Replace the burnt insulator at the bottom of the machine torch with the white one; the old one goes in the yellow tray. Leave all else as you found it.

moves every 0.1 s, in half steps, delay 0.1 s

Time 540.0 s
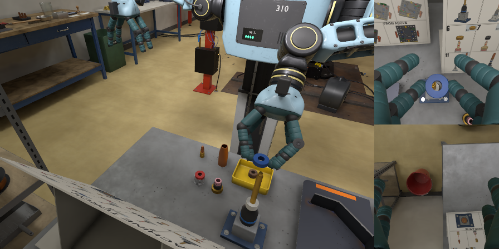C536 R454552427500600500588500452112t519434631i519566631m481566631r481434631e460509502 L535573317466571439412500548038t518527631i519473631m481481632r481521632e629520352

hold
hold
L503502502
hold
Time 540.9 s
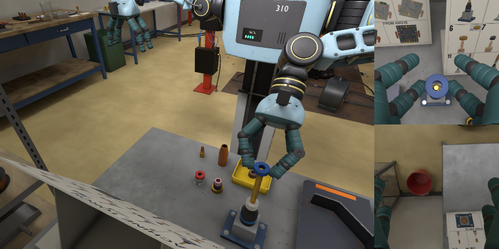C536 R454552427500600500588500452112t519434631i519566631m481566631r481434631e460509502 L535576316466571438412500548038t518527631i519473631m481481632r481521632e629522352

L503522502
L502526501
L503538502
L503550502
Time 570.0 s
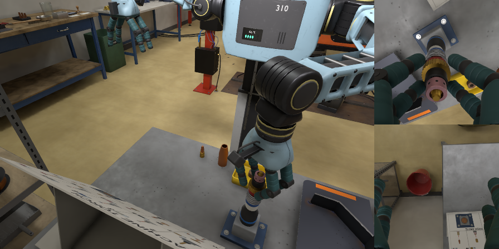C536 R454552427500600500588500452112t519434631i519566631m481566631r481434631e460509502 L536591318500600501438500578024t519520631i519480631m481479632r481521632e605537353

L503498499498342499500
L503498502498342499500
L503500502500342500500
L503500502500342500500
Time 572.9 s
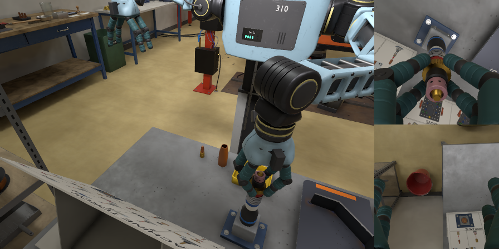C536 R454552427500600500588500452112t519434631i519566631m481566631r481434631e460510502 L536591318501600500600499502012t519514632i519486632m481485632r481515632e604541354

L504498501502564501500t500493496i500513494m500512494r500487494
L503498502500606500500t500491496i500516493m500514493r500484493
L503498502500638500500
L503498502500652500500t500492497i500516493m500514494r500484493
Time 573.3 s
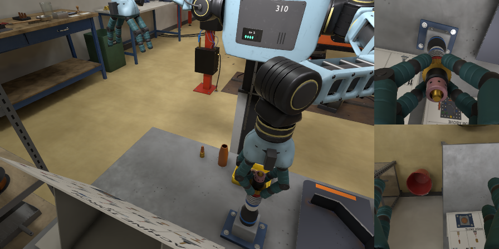C536 R454552427500600500588500452112t519434631i519566631m481566631r481434631e460510502 L536591318500600500594500465009t519513630i519487631m481488631r481513631e604540354

L503498502500658500500t499490496i500518491m500516492r500482491
L503496502500658500500i500520490m500518491r500480490
L503496502500660500500t499490496
L504496501500660500500i500519491m500517492r500481491
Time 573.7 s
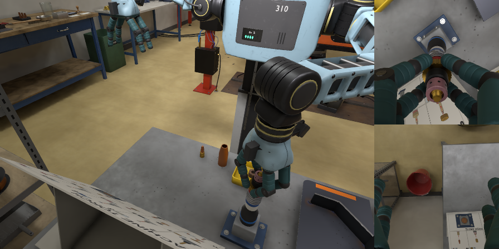C536 R454552427500600500588500452112t519434631i519566631m481566631r481434631e460510502 L536591318500600500524500403008t519512630i519488631m481489630r481512631e604539353

L504496501500660500500
L504496501499660502500
L504496501499658502500
L504496501500658500500
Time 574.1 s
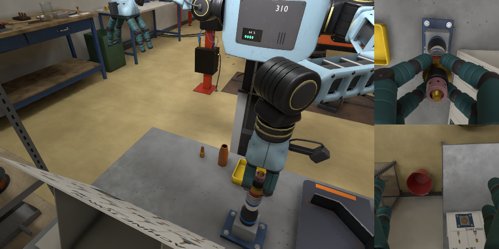C536 R454552427500600500588500452112t519434631i519566631m481566631r481434631e460510502 L536591318500600500449500414007t519511630i519488631m481489630r481511631e604538353

L504496501500660500500
L502496501500660500500
L502496501502660501500
L503496502502660501500
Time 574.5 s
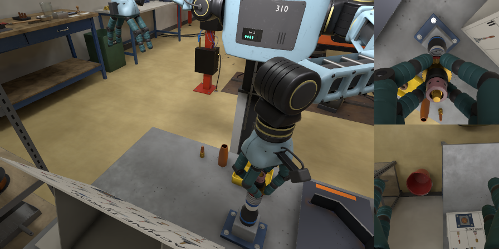C536 R454552427500600500588500452112t519434631i519566631m481566631r481434631e460510502 L536591318501600500400501496007t519511630i519488631m481489630r481511631e605538353

L503496502502660501500
L503496502499660502500
L503496502499658502500
L503496502499658502500
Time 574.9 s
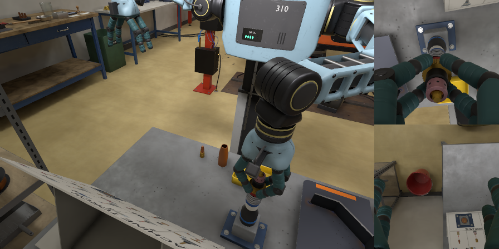C536 R454552427500600500588500452112t519434631i519566631m481566631r481434631e460510502 L536591318500600500433500575006t519511630i519488631m481490630r481511631e605537353

L503496502500660500500
L503496502500660500500
L503496502500660500500
L503496502500654500500
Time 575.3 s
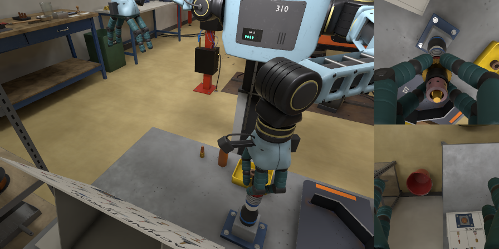C536 R454552427500600500588500452112t519434631i519566631m481566631r481434631e460510502 L536591318500600500504500600006t520511630i519488631m481490630r481511631e605537353

L503496502500632500500
L503496502500602500500
L503496502500562500500
L503496502500532500500
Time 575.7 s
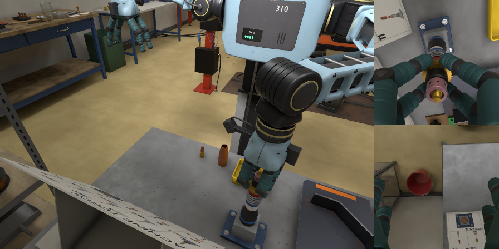C536 R454552427500600500588500452112t519434631i519566631m481566631r481434631e460510502 L536591318500600500571500571006t520511630i519488631m481490630r481511631e605536353

Lt499493497i501516492m501512494r501485493
Lt499495498i501513494m501510496r501488495
Li501513494m501510496r501488495
Li501513494m501510496r501488495
Li501514494m501510496r501488495
Li501514494m501510495r501488494
L505494503i501514494m501510495r501488494
Lt498495498i501514494m501510495r501488494
Li501514494m501510496r501488495
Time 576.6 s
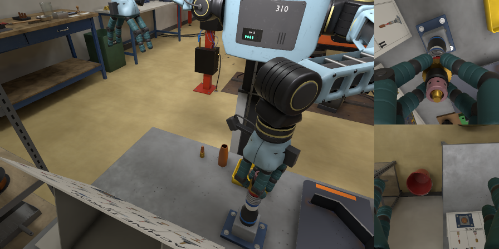C536 R454552427500600500588500452112t519434631i519566631m481566631r481434631e460510502 L536591318500600500574500567007t520511630i519488631m481489630r481512630e605536353

Li501514494m501510496r501488495
Li501514494m501510496r501488495
Li501514494m502511496r501488495
Lt499494498i501516493m502513495r502486494
L505494503500498500500t499497499i501508497m501506497r501493497
L505494503500496500500t500500499i500499500m500500499r500501500
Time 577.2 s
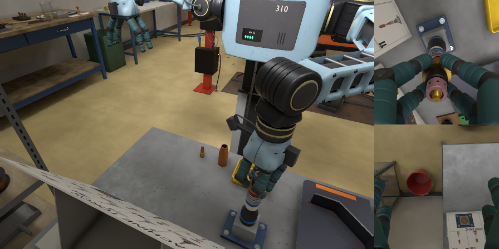C536 R454552427500600500588500452112t519434631i519566631m481566631r481434631e460510502 L536591318500600500574500567007t519512630i519488631m481489631r481512630e605536353

L505494503500488500500t500502500i500498500m500497500r500502500
L505494503500478500500t500504500i500496500m500496500r500504500
L503496502500450500500t500506501i500495500m500493500r500506500
L503498502500410500500t499507501i500495499m500494500r500507500
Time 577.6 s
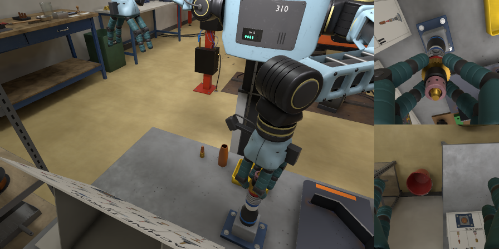C536 R454552427500600500588500452112t519434631i519566631m481566631r481434631e460510502 L536590318500600500566500575017t519516630i519483631m481484631r481516631e605536353

L502500501500374500500t499504500m500495499r500505500
L504500501500354500500t499502500i500498500m500498500r500502500
L504500501500346500500
L504500501500344500500i500501500
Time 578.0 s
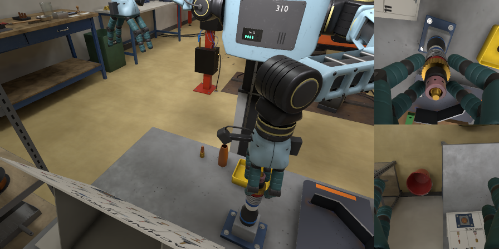C536 R454552427500600500588500452112t519434631i519566631m481566631r481434631e460510502 L536590318500600500509500600024t518520631i519479631m481479631r481520631e605536353

L503500502500342500500i500501500
L503498502500342500500
L503498502500342500500
L503498502500342500500
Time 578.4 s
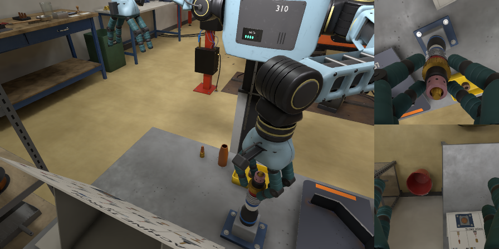C536 R454552427500600500588500452112t519434631i519566631m481566631r481434631e460510502 L536590318500600501422500563024t518520631i519480631m481479631r481520631e605537353

L503500502500342500500
L503500502498342499500
L504500501498342499500
L503498502500342500500
